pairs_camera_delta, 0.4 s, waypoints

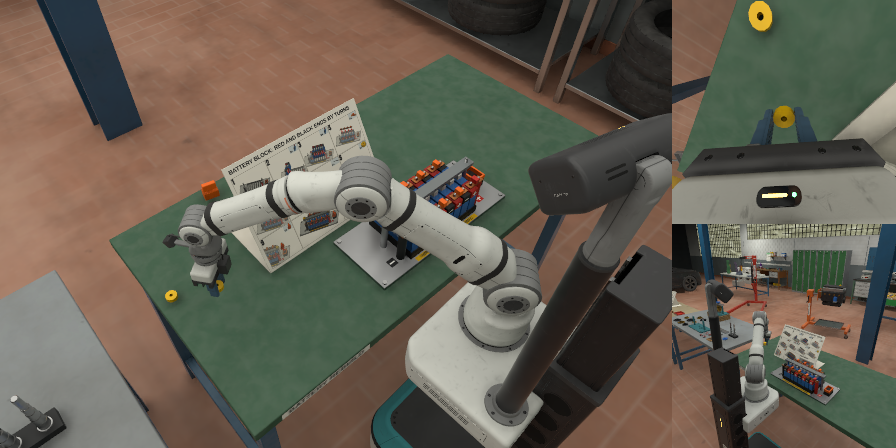R -287 149 1260, 0 65 76, 19 -75 64, 29. Base. Camera 1117, -1 -65 -76

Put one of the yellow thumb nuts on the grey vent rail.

position x=+100 y=-57 z=-5 rotation rx=+0.1 ry=-17.5 rz=-21.1 grip=-9 | base forward=+0 left=+0 turn_left=+0.0
